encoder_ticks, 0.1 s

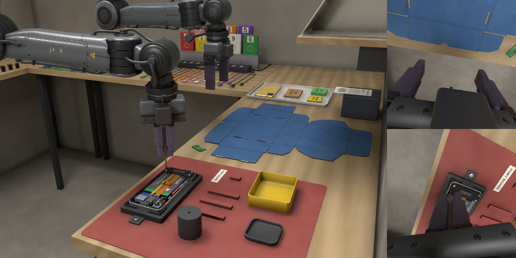R joints -6 2 -25 95 14 -88 67, 363 -115 76, 0 0 -100, 83 55 0, 12. L joints -17 -1 2 114 1 -97 -3, 330 260 140, 0 0 -100, 0 -100 0, 94. Torso joints 707. Base. Camera 765 -754 426, -42 83 -37, 89 45 -2
1975,2075,1769,3127,2208,1046,2812,12,1850,2040,2076,3351,2055,944,2012,94,707,0,0,2048

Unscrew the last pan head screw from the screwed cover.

1982,2072,1737,3120,2369,1052,3001,0,1850,2040,2076,3350,2055,944,2012,94,707,0,0,2048
